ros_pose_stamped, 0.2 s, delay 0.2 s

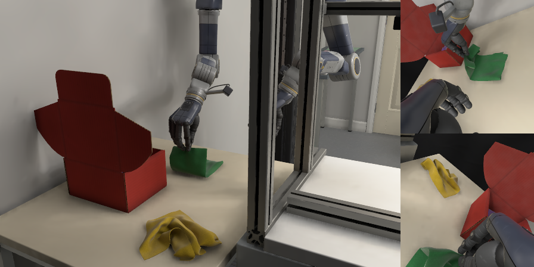R 492 -66 96, 11 0 -99, 99 0 11, 0, tips 12 36 125, 21 50 126, 3 51 127, -12 47 122, -27 49 110. L 366 136 131, 0 0 -100, -67 74 0, 40, tips 15 -19 124, 21 -74 125, 4 -74 126, -12 -75 122, -28 -76 109. Base. Camera 1452 559 549, -81 -49 -34, -51 86 -3
right_pose: {position: {x: 0.4924, y: -0.0658, z: 0.0955}, orientation: {x: 0.705, y: 0.707, z: 0.038, w: 0.038}}
right_gripper: {position: 0.0000}
right_thumb: {thumb_x: 0.0123, thumb_y: 0.0362, thumb_z: 0.1254}
right_index: {index_x: 0.0210, index_y: 0.0505, index_z: 0.1257}
right_middle: {middle_x: 0.0034, middle_y: 0.0513, middle_z: 0.1268}
right_ring: {ring_x: -0.0125, ring_y: 0.0466, ring_z: 0.1221}
right_little: {little_x: -0.0271, little_y: 0.0492, little_z: 0.1096}
left_pose: {position: {x: 0.3660, y: 0.1364, z: 0.1311}, orientation: {x: 0.362, y: -0.932, z: 0.001, w: 0.001}}
left_gripper: {position: 0.0400}
left_thumb: {thumb_x: 0.0146, thumb_y: -0.0191, thumb_z: 0.1241}
left_index: {index_x: 0.0211, index_y: -0.0741, index_z: 0.1253}
left_middle: {middle_x: 0.0039, middle_y: -0.0742, middle_z: 0.1255}
left_ring: {ring_x: -0.0124, ring_y: -0.0747, ring_z: 0.1218}
left_little: {little_x: -0.0278, little_y: -0.0764, little_z: 0.1095}
base: {forward: 0.0000, left: 0.0000, turn_left: 0.000}

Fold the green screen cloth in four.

right_pose: {position: {x: 0.4672, y: -0.0653, z: 0.0867}, orientation: {x: 0.706, y: 0.708, z: 0.008, w: 0.009}}
right_thumb: {thumb_x: 0.0158, thumb_y: 0.0499, thumb_z: 0.1216}
right_index: {index_x: 0.0208, index_y: 0.0430, index_z: 0.1232}
right_middle: {middle_x: 0.0040, middle_y: 0.0466, middle_z: 0.1245}
right_ring: {ring_x: -0.0125, ring_y: 0.0465, ring_z: 0.1221}
right_little: {little_x: -0.0270, little_y: 0.0492, little_z: 0.1096}
left_pose: {position: {x: 0.3658, y: 0.1364, z: 0.1312}, orientation: {x: 0.362, y: -0.932, z: 0.001, w: 0.001}}
left_gripper: {position: 0.0399}
left_thumb: {thumb_x: 0.0147, thumb_y: -0.0196, thumb_z: 0.1241}
left_index: {index_x: 0.0211, index_y: -0.0735, index_z: 0.1253}
left_middle: {middle_x: 0.0039, middle_y: -0.0736, middle_z: 0.1254}
left_ring: {ring_x: -0.0124, ring_y: -0.0741, ring_z: 0.1217}
left_little: {little_x: -0.0277, little_y: -0.0759, little_z: 0.1095}
base: {forward: -0.0002, left: 0.0000, turn_left: 0.000}
